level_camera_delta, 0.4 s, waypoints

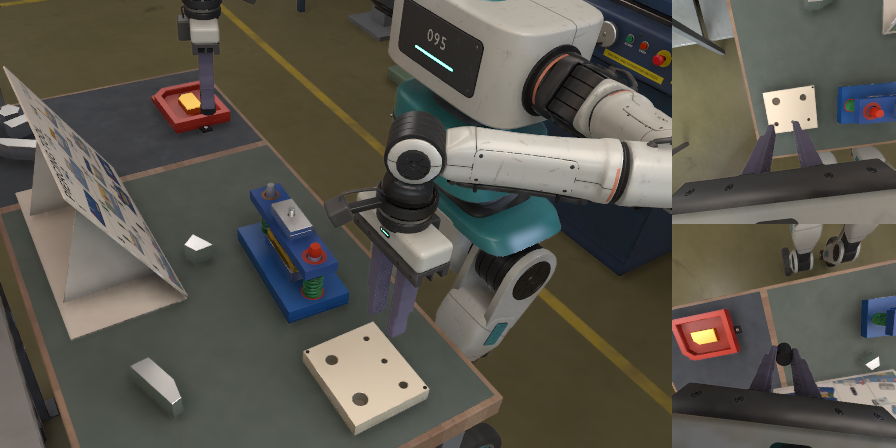R -205 624 1114, -1 100 0, 20 0 -98, 26. L 108 625 576, 0 100 0, -52 0 86, 33. Base. Camera 1634, 4 64 77, 100 -7 0

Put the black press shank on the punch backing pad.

R576480374499455500474 L500500500500500500500 B500500500
